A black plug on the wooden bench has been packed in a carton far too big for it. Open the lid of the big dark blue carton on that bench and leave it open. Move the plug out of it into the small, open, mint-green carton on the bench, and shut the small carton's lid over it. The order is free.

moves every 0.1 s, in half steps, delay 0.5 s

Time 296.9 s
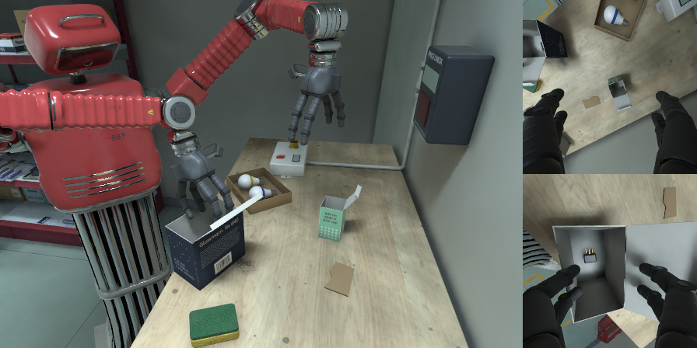C529 R465614402523595481573470438084t518450647i518550647m482550647r482449646e378545379 L530577433500600500571500570126t518574647i518426647m482426647r482574647e494518507

R453430443 L471510490t500492500i500511500m500511500r500489500
R445444436 L452516482t500494500i500511500m500511500r500489500e506506501
R440458430 L436522475501500502500t500495500i500511500m500511500r500489500e510512497
R437466425 L425530471t500494500i500511500m500511500r500489500e506504488
R434472425 L417532467503500503500t500493500i500511500m500511500r500489500e505502481
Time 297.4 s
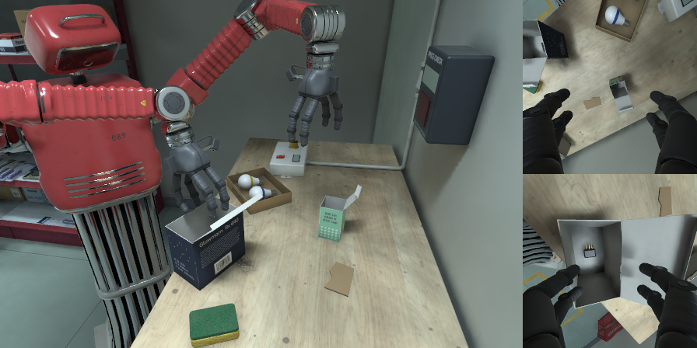C529 R462607399523595481573470439084t518450647i518550647m482550647r482449646e375542378 L529578433500600500571500570112t518564647i518436647m482436647r482564647e494518507

R431470422 L413532465t500492500i500511500m500511500r500489500e507504477
R433472423 L417532467501500504500t500492500i500512500m500512500r500488500e506504472
R434472425 L417532467t500491500i500512500m500512500r500488500e509508467
R434472425 L415532466501500504500t500491500i500510500m500510500r500490500e505504462
R436472428 L417532467t500492500i500505500m500505500r500495500e499498454
